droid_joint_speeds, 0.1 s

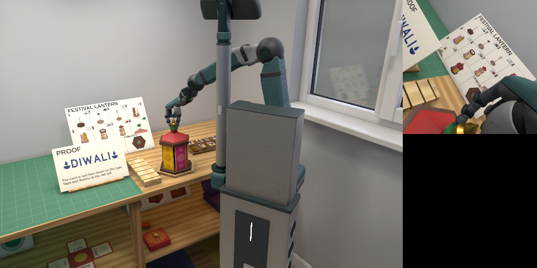R joints -88 2 118 20 0, 65 498 238, 0 4 -100, 4 100 4, 4, tips 4 34 124, 26 60 125, 7 45 69. Torso joints 568. Base. Camera -1044 -347 729, 79 49 -37, 53 -85 -1

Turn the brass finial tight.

[0.00, 0.00, 0.00, 0.00, 0.00, 1.00, 0.018, 0.003, -0.011, -0.014, 0.003, -0.009, 0.000, 0.000, 0.000, 0.000, 0.000, 0.000, 0.00]
